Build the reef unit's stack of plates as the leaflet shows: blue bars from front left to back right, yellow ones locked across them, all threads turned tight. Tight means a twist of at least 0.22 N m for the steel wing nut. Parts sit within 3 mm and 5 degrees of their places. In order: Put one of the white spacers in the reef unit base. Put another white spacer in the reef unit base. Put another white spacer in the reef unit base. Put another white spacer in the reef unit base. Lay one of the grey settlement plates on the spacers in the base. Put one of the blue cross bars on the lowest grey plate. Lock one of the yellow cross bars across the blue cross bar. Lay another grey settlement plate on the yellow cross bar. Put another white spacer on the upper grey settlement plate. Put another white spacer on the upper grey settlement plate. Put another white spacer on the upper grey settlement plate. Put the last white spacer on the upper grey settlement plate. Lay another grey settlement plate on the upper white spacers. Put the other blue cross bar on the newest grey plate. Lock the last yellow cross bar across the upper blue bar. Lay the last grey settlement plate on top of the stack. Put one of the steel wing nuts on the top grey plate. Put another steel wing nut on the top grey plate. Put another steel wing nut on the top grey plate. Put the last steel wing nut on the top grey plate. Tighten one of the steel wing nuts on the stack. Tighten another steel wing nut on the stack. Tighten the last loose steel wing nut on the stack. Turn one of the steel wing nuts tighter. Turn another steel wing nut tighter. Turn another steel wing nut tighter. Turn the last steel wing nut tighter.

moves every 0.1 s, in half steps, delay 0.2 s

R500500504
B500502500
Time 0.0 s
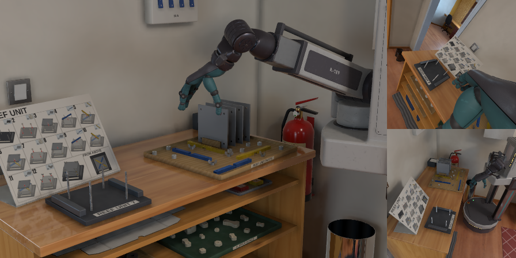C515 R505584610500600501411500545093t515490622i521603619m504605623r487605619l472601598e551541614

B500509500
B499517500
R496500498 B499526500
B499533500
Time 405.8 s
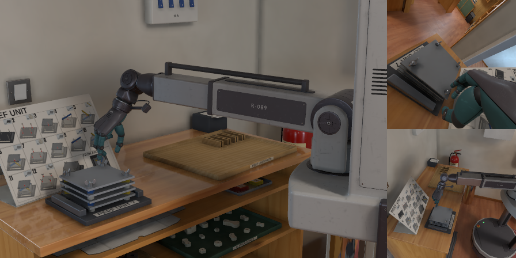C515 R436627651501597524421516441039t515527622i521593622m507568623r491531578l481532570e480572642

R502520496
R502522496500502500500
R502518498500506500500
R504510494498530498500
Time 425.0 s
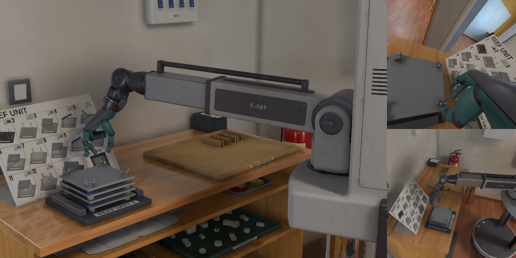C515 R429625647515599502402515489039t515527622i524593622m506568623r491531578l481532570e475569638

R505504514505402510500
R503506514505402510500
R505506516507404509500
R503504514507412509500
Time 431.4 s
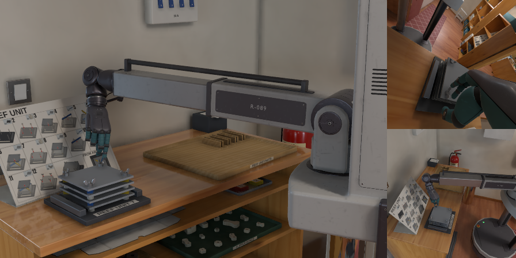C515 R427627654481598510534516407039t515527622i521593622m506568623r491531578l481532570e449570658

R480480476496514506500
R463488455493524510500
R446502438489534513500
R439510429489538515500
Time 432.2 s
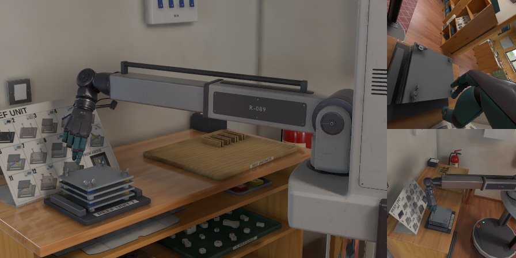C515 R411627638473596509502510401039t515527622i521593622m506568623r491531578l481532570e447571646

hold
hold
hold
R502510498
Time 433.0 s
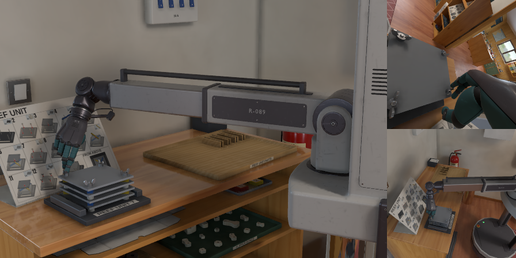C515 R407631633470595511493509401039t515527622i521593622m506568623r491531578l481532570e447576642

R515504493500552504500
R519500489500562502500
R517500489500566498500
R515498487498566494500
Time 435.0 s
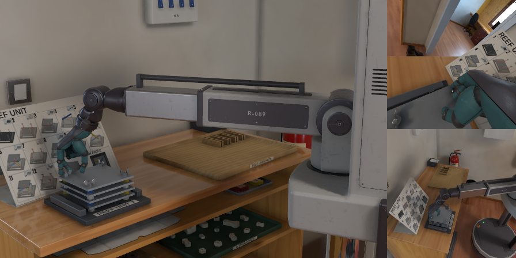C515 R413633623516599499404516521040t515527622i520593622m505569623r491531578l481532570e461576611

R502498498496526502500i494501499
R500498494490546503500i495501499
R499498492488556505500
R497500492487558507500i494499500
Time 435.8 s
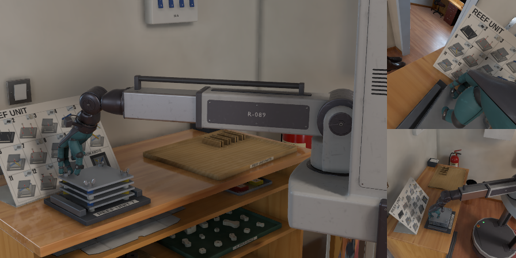C515 R412632620507598482424517563039t515527622i523591622m504570623r491531578l481532570e461576605

R498500496491536507500i492494500
Ri492500499
Ri492506498
Ri492511497
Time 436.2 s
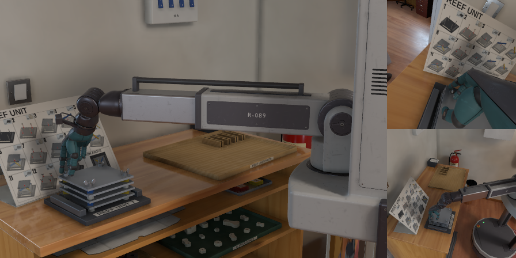C515 R410632619493597475449518584037t515527622i525587623m502570623r491531578l481532570e460576601

R504500500500498500500i491514496
R506502504506470496500i491515496
R509502509513440491500i491516495
R511502513517426489500i491515495
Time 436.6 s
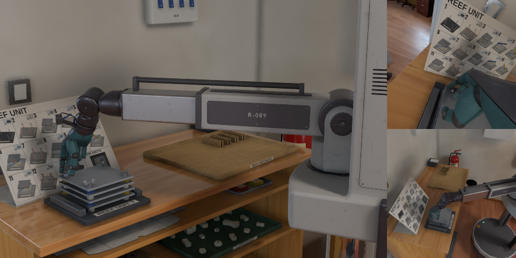C515 R410632619494597475448518583040t515527622i526590623m502572623r491531578l481532570e460576601

R509500513517428491500i490511496
R507494509510454497500i492505498
R506484504504484500500i497493502
R506472502500496500500i504490503
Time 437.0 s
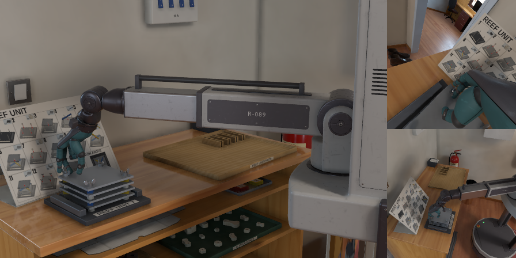C515 R413632621512599489413516546045t515527622i516603618m506569623r491531578l481532570e461576607

R512464503502492500500i507489503
R532470506506468500500i508490503
R553484510508442499500i503497501
R569492513510426499500i500501500
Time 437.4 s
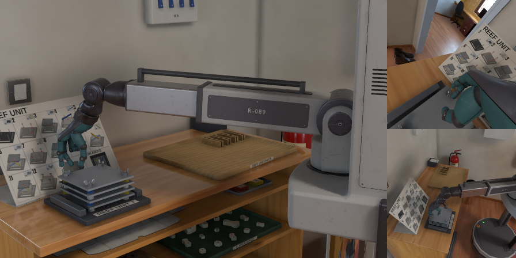C515 R414627622513599491410515541040t515527622i519594621m506568623r491531578l481532570e462571608

R575496516512418501500i498503499
R579500516514414503500
R579504516514416503500
R581506518512414505500i500501500
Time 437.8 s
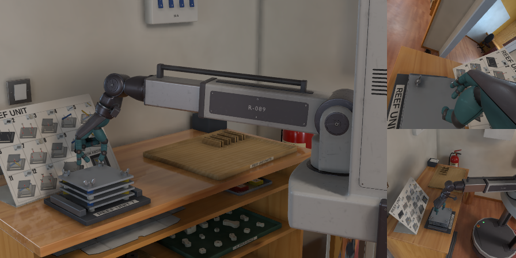C515 R429624625513599509402514484039t515527622i521592622m506568623r491531578l481532570e475569615

R581510518510416505500
R573512517510424505500
R563512515508434505500
R547512512504452504500
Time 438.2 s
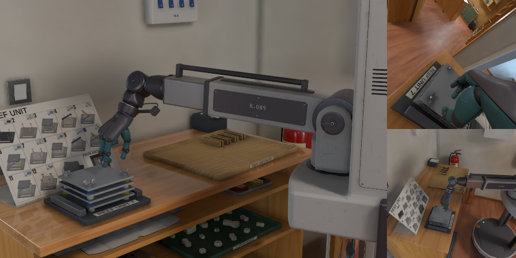C515 R446626629498597522430515430039t515527622i521593622m506568623r491531578l481532570e488571624

R531512508502470502500
R516508505502486500500
R506504500
hold
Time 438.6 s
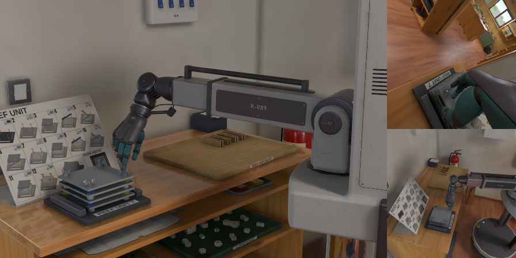C515 R454628631487596523455515412039t515527622i521593622m506568623r491531578l481532570e495573630

hold
R502506502498500498500
R502512502498500496500
R502518502
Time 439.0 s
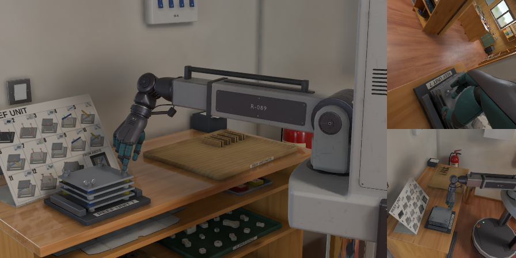C515 R454628631488596523455516412039t515527622i521593622m506568623r491531578l481532570e495573630

R502518500500506500500
R506512494500528500500
R513504491498550498500
R513500487498560498500
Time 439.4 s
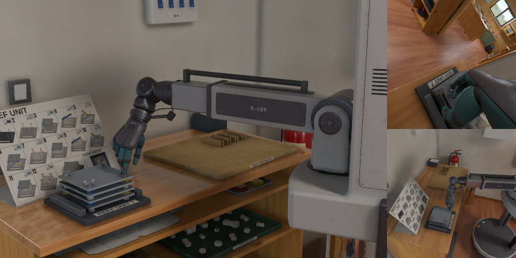C515 R454632631490597523452516414039t515527622i521593622m506568623r491531578l481532570e494576630

R511500487498562498500
R509500487496562496500
R507500486494564496500i499501500
R505500486492564497500i498501500
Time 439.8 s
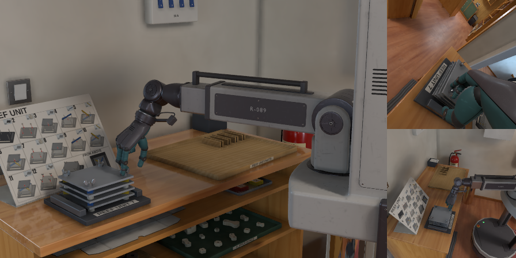C515 R456632629502597524423516439039t515527622i522593622m506568623r491531578l481532570e501576622

R505500486492562497500i496501499
R503500488490562497500i495501499
R501500488488562499500i495501499
R501500488488564501500i494501499
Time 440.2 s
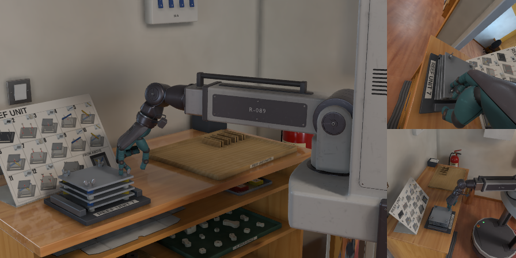C515 R458632625515598513402517486039t515527622i522594622m506569623r491531578l481532570e503576614

R499500488490564503500i494497500
R497500490490564503500i494492501
R497500490488564505500i495492501
R497500492489564507500i495492501
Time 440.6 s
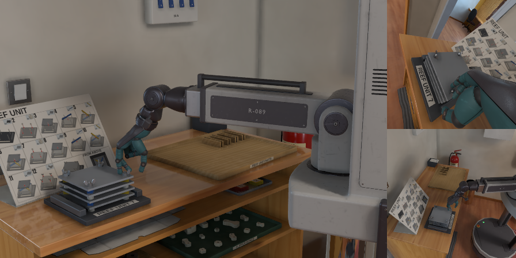C515 R457632622516599496406517531039t515527622i521592622m505568623r491531578l481532570e503576607

R499500492491560507500i495490501
R500500494496538504500i495490501
R504500498498516502500i494493500
Ri493498499
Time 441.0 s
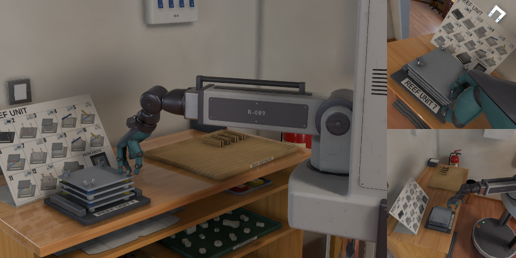C515 R455632620507598484427516566037t515527622i522589623m505568622r491531578l481532570e502576601

Ri491503498
R506500500500504500500i491507497
R502500498498518502500i491508497
R500500496496534506500i491505498
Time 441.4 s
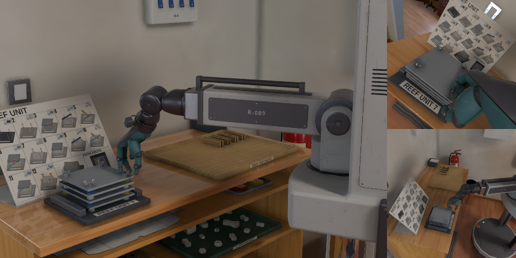C515 R455632619507598483429516569038t515527622i522591622m504568623r491531578l481532570e502576600

R498500496495542508500i492497500
R498500498496540506500i492491501
R500500500498526504500
Ri492490500
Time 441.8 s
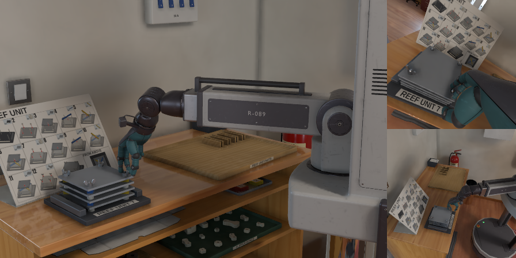C515 R454632618499598480446516583039t515527622i521591622m504569623r491531578l481532570e501577597

Ri492492500
Ri492496499
R506498498500508500500i492498499
R502498498498524504500
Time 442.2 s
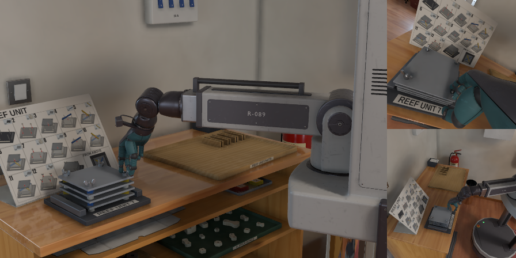C515 R453632618497598480451516586037t515527622i521589623m504568622r491531578l481532570e500577596

R498500498498540506500i492493500
R496500496498546506500i492491500
R496500496498550506500i492492500
R494500498500550506500
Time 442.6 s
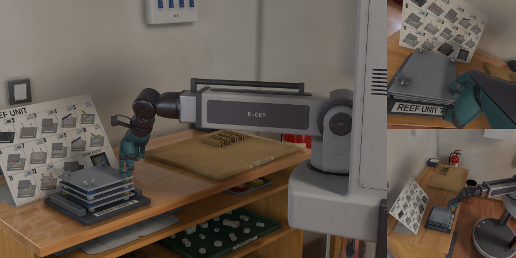C515 R452632618491598481468516593037t515527622i522589622m503568622r491531578l481532570e498577594

R494500498500546506500i492492500
R498500498500530504500i492492500
R502500498500514502500i492492501
Ri492492501
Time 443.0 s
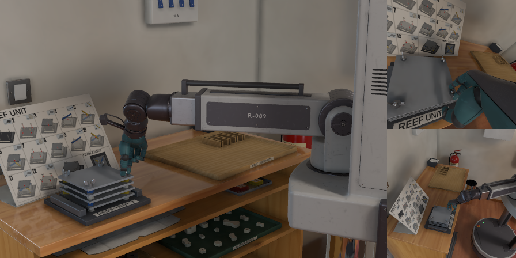C515 R450632617482597485498515599036t515527622i523587623m503568622r491531578l481532570e493577590

Ri492493500
R504500498500498502500i492497500
R510500499500472498500i492503499
R516500501500444496500i491508498
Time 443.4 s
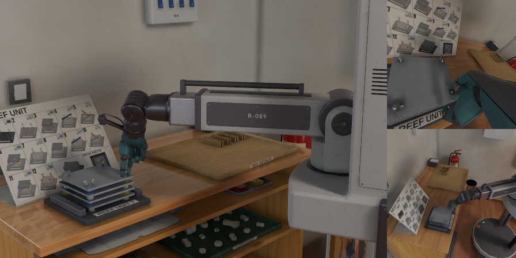C515 R450632618482597485500515599036t515527622i524587623m503568622r491531578l481532570e492577589

R520500505500432494500i491512496
R519498507501434492500i490513495
R514492507502458494500i493512495
R508486507i497509497
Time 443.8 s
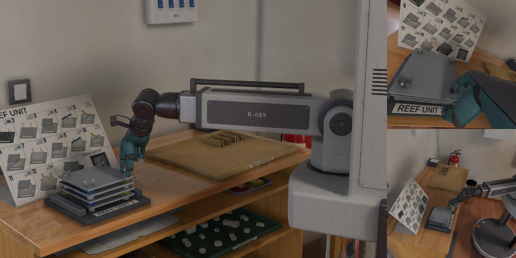C515 R453632617493598480460516590039t515527622i519594622m506569623r491531578l481532570e498577593

R504474506500498500500i503502500
R497466508500496500500i506493503
R478472528502484498500i505492503
R460484551502470494500i502493502
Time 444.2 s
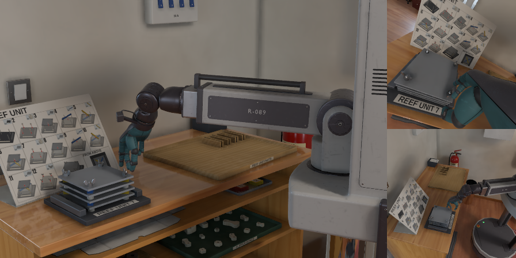C515 R454627619498598480449516585044t515527622i518602619m506569623r491531578l481532570e500574597

R449494566504464494500
R445502570506460494500
R449506564506462496500
R455508559504466496500
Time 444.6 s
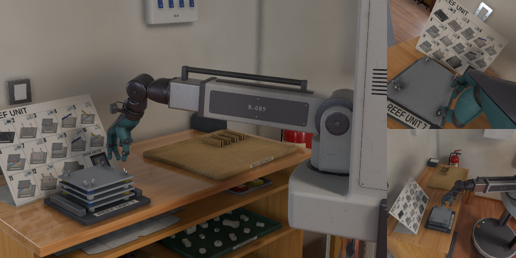C515 R444625630506598483432516572040t515527622i521594622m506568623r491531578l481532570e492570607

R469512544504476498500
R480512529504486500500
R493508514502494500500
hold
